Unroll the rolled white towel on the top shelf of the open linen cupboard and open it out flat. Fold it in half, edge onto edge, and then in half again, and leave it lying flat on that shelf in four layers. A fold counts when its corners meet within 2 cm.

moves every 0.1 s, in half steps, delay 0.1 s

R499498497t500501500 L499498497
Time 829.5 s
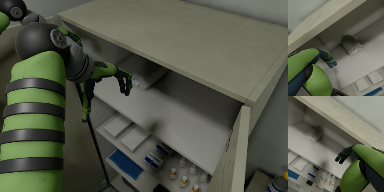C542 R469600350500600500566500575118t515472641i523610644m506610644e459594248 L415615433500600500434500425118t515527641i523390644m506390644e329596359

R505506494i500499500m500499500 L503502495500504500500
R516516490501500498500t500503501 L507506490503510499500
R538534481504500497500t500503501 L516514481504524500500
R560552471504500495500 L527522471509536500500
R577570464506500496500t500503501i500495500m500495500 L535530464512548499500
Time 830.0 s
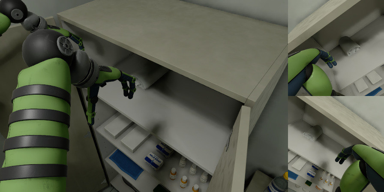C542 R475605348501600501566498575118t515476642i523609644m506610644e460594243 L418617431500600502426502433118t515527641i523390644m506390644e328596359

R588582460506500496500 L541534460512552499500
R593586458507500495500t500504501i500495500m500495500 L541536460512556499500
R596586457507500495500t500504500i500495500m500495500 L542538458512556499500
R595586459507500495500t500505500i500495500m500495500 L542538458512558499500
R593586458507500495500i500495500m500495500 L540538459512558497500
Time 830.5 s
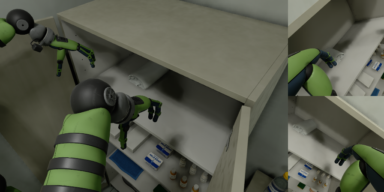C542 R495623340505600506566493575103t516482643i523601644m506601644e463599226 L427625423503599511405506468118t515527641i523390644m506390644e327596357

R591586459507500495500t499503502i500495500m500495500 L540536459512558499500
R590584461505500494500t499503502i500499500m500499500 L539538461512556499500
R577572464505500494500t500511502i500494500m500497500 L541538460512556499500
R562558472t500501501i500497500m500497500 L541540460512558499500
R540536482504500497500t500500498m500496500 L542538465512558497500
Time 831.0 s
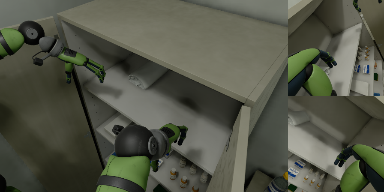C542 R513640332509599510566487574089t515490646i523593644m506596644e463602217 L436634415510598517401508511118t515527641i523390644m506390644e329596359

R520518490t500506502i500494500m500497500 L542536469514556498500
Rt500520504i499487499m500494499 L547534489517548497500
R499500497t500499498i500501500m500499500 L556530514521540493500
Rt500494496m500502500 L569524546528530489500
Rt500490495 L579520576532522484500
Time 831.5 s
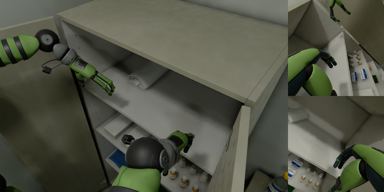C542 R516643331509599510566486574085t515492645i523591644m506592643e463602216 L448640415520595525411507545118t515527641i523390644m506390644e336597364

L584518594535514483500
Ri500501500 L586518603536512480500
L585518605536512480500
L586518606539512479500
L586518606538512481500
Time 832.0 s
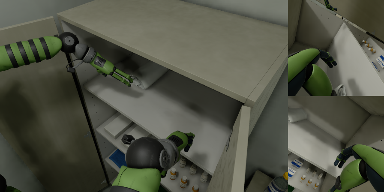C542 R516643331509599510566486574090t515489643i523593644m506594643e463602216 L468644437536582545417506555118t515527641i523390644m506390644e350601376

L586518606538512481500
L583518604536512480500
L580518601535510479500
L567516586531508482500
L551510565524506487500
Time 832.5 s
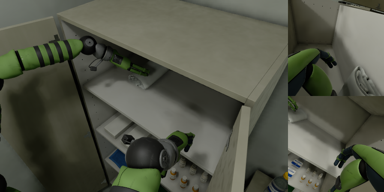C542 R516643331509599510566486574090t515489643i523593644m506594643e463602216 L487647460550562560422502563118t515527641i523390644m506390644e364610390

L530504539515504492500
L514500518
hold
hold
hold
hold
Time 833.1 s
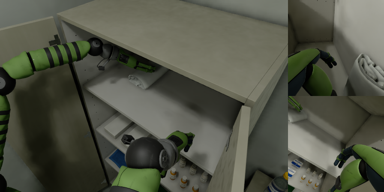C542 R516643331509599510566486574090t515489643i523593644m506594643e463602216 L492648465553556563423500564118t515527641i523390644m506390644e367614393

hold
R496498498 L495498496
L495496496
hold
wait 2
L505510507
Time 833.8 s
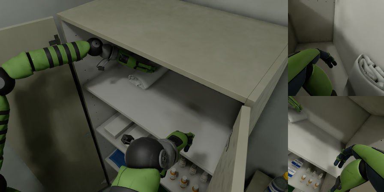C542 R516643331509599510566486574090t515489643i523593644m506594643e463602216 L491648465553556563423500564118t515527641i523390644m506390644e366613393

L515522516t500499500
L527546531500502500500t500496502i500503501m500502500
R498498499 L536562540t500499501i500502500
L535572542t500495501i500504500m500505500
L531570537t500491501i500506499m500507500
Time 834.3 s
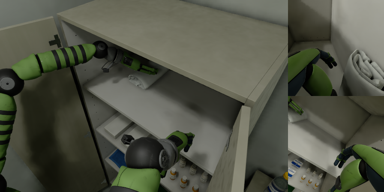C542 R516643331509599510566486574090t515489643i523593644m506594643e463602216 L497657471554557563424500565116t515524642i523393644m506392644e373620399

L521556526t500490503i500510500m500512500
L514540518t500489501i500512500m500512500
L507520508t500490500i500512500m500512500
Li500512500m500511500
Lt500494500i500505500m500505500
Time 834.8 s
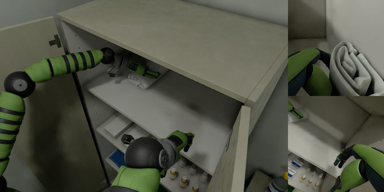C542 R516642331509599510566486574090t515489643i523593644m506594643e463602216 L501666475554556563424500565081t515508644i523412644m506412644e376626403

Lt500495501i500506500m500505500
Lt500493498i500505500m500505500
Lt500492499m500505500
Lt501492501i500505500m500505500
Lt501495501i500505500
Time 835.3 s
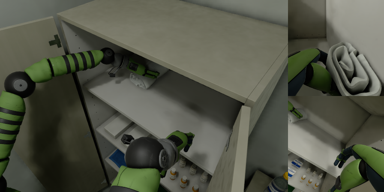C542 R516643331509599510566486574090t515489643i523593644m506594643e463602216 L501666475554556563424500565068t514501645i523417644m506419644e376626403

Lt501493502
Lt501479504i499514498m500507499
Lt501466503i498521495m500511497
Lt501474502i499517497
Lt501485500i500511498m500508499
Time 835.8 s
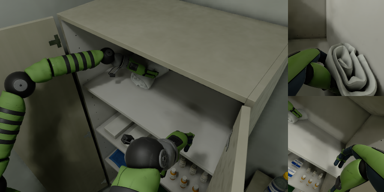C542 R516642331509599510566486574090t515489643i523593644m506594643e463602216 L501666475554556563424500565041t514483648i522428642m506426642e376626403

Lt501493500i500508499m500507500
Lt501496500i500506500m500505501
Lt501497500i500505500
Lt501498500i500504500
Lt501498500i500503500
Lt501498500m500503500
Lt501498500i500503499m500502499
Lt501498500i500502499m500502499
Lt501498500
Li500502500
Lt501499500
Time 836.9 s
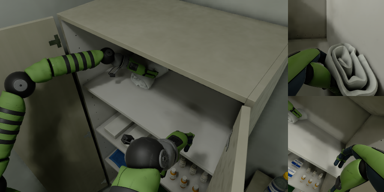C542 R516643331509599510566486574090t515489643i523593644m506594643e463602216 L501666475554556563424500565049t514491646i523427644m506428644e376626403

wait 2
L496498498
L496488494
L495474487
L495450473e500472473
L495428460
L496410449
R497498496 L499406442
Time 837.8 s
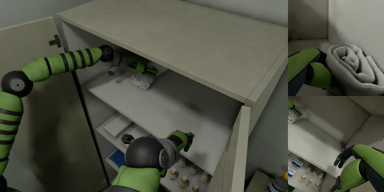C542 R516642331509599510566486574090t515489643i523593644m506594643e463602216 L500657471554556563424500565049t515491646i523427644m506428644e375620398

L512416435
L527430426499500497500
L549450413499502497500
L566464405499502497500
L578474398497502496500
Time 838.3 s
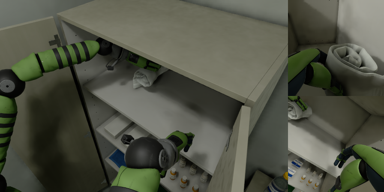C542 R515642331509599510566486574090t515489643i523593644m506594643e463602216 L506642456555556562424501565049t515491646i523427644m506428644e378614389

L581478397
L582478395497502496500
L581478397497502496500
L583480398496502494500
L584486399495500493500
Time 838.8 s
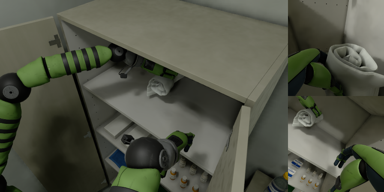C542 R516642331509599510566486574090t515489643i523593644m506594643e463602216 L525638432557556560425504566049t515491646i523427644m506428644e389613380

L587490402495500491500
L589494403494500490500e569516453
L590498406492500489500e573524455
L592500407490500489500e575530454
L592500407490502489500e576536457
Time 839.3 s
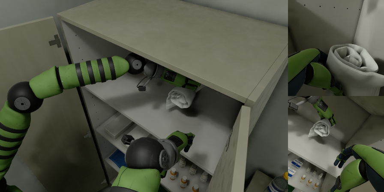C542 R516643331509599510566486574090t515489643i523593644m506594643e463603216 L543637413560556558426512566049t515491646i523427644m506428644e403616370

Re507502499 L591500408491502487500e577542455
L588500409491500487500e578546453
L586502413493500488500
L574506425494500490500
L555514442495500491500
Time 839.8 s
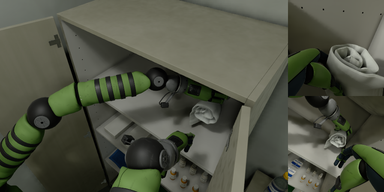C542 R516642331509599510566486574090t515489643i523593644m506594643e464603215 L563637393564555554427522565049t515491646i523427644m506428644e420627360

L526530470496500494500
L501544494496500494500
L479558516495500493500
L466564528490500489500
L453564537485502484500
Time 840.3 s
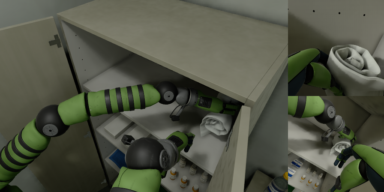C542 R516642331509599510566486574090t515489643i523593644m506594643e464603216 L567646389567554552428528564049t515491646i523427644m506428644e418626364

L446558543483502481500
L439550548481502480500
L437544547482500478500
L437538547481500480500
L441532545483500481500
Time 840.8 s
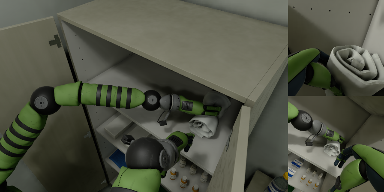C542 R516642331509599510566486574090t515489643i523593644m506594643e464603215 L557659399574550545433545559049t515491646i523427644m506428644e403632392

L452522539485502484500
L465516527491502487500
L480508515
L489502504497500496500
L496498500
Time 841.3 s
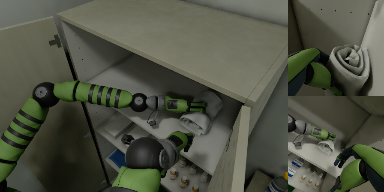C542 R516642331509599510566486574090t515489643i523593644m506594643e464603215 L549663405579546541438556556049t515491646i523427644m506428644e395642406

hold
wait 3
Lm500502500
Lt500503500i500498500m500497500
Lt500513500i500488500m500487500
Lt500520499i500481500m500480500
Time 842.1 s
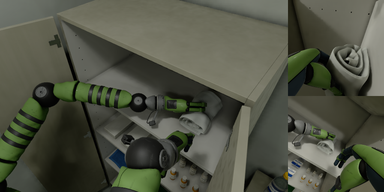C542 R516642331509599510566486574090t515489643i523593644m506594643e464603216 L549663405578546541438556555059t515496646i523422644m506423644e395642406

Lt500518498i500483499m500482499
Lt500513498i500490499
Lt500505500
Lt500501500m500499500
Lt500500501i500499500m500499500
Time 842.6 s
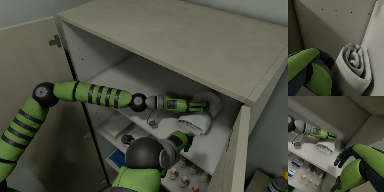C542 R516642331509599510566486574090t515489643i523593644m506594643e464603216 L549663405578546541438556555095t515515645i523405643m506405643e395642406

Lt500508497i500493500m500493500
Lt501511497i500488500m500488500
Lt501511496i500487500m500487500
hold
hold
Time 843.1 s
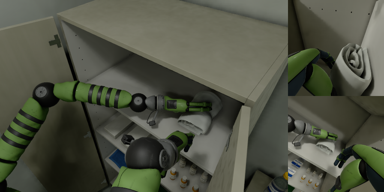C542 R516642331509599510566486574090t515489643i523593644m506594643e464603216 L549663405578546541438556555118t516526641i523390644m506391644e395642406

hold
Lt500501500
hold
hold
hold
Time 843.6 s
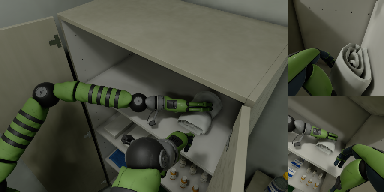C542 R516642331509599510566486574090t515489643i523593644m506594643e464603215 L549663405578546541438556555118t515528641i523390644m506390643e395642406

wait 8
L502498496503500504500
L507496490507500508500i500501500
L516494481515500516500
L524490474522500524500t500499500m500501500
L530488470525500530500
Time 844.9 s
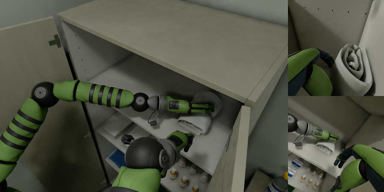C542 R516642331509599510566486574090t515489643i523593644m506594643e464603215 L551663403575549544434547559118t515527641i523391644m506390643e399635398

L532484471527500531500
L532482471529498532500i500501500m500501500
L532482471530498534500
L530486470532498535500
L524490474534500536500
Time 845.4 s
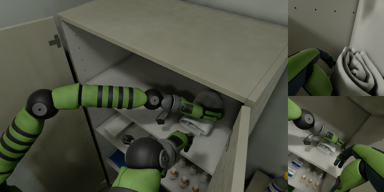C542 R516642331509599510566486574090t515489643i523593644m506594643e464603216 L559661397561556557426513566118t515527641i523391644m506391643e413623369

L516496481534500536500
L510502489534498536500
L505506494532498535500
L502508496530498534500
L491508505527498531500
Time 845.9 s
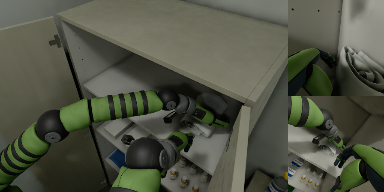C542 R516642331509599510566486574090t515489643i523593644m506594643e464603216 L561661395548555569427481566118t515527641i523391644m506391643e425630353

L476506517522500524500
L458498531515500516500
L445488545
L438476550
L437466552
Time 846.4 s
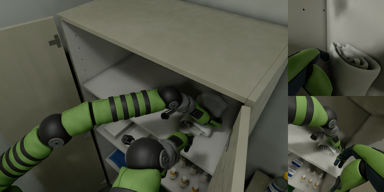C542 R516642331509599510566486574090t515489643i523593644m506594643e464603216 L553661402541552574430466563118t515527641i523391644m506391643e423628353

L434462555497500496500
L429466559495498496500
L427466560493500492500
L427464558491500491500
L438460550491500491500
